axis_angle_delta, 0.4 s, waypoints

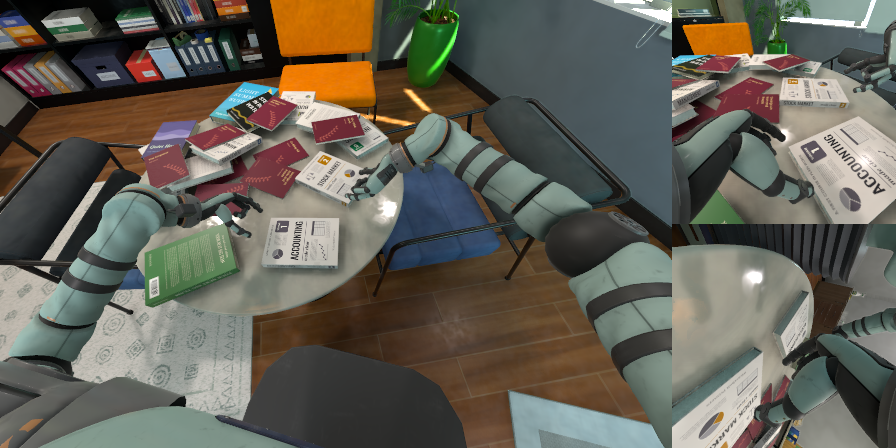R 567 80 817, 34 73 -59, -94 30 -17, 41, tips 13 3 104, 13 76 106, 5 37 62. L 416 291 817, -5 -67 -74, -99 -8 14, 41, tips 13 -3 104, 13 -76 105, 5 -36 62. Base. Head 13 46. Camera 185 20 1265, 49 16 -85, 22 -97 -5

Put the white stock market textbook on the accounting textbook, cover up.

right position: 0.9 -2.1 -0.6; rotation: 0.16 0.01 -0.99 12.7; gripper: 4.1; thumb: 0.0 0.1 0.0; index: 0.0 0.0 0.0; middle: 0.0 0.1 0.0
left position: 6.3 -0.6 0.0; rotation: 0.30 0.51 -0.81 12.5; gripper: 4.0; thumb: 0.0 0.0 0.0; index: 0.1 0.0 0.0; middle: 0.0 0.0 0.1
base: 0.0 0.0 0.0
